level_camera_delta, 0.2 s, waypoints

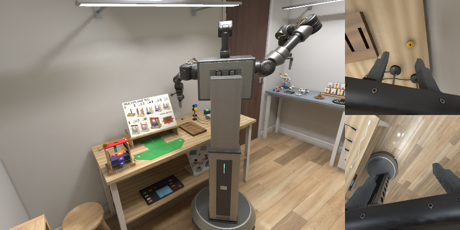R 869 307 1605, 0 100 0, 98 0 -20, 110. L 29 668 1900, 0 100 -1, -9 1 100, 50. Base. Camera 840, -3 37 93, 100 8 0

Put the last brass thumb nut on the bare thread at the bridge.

R500500500500500500500 L513554521501485501500 B500500500
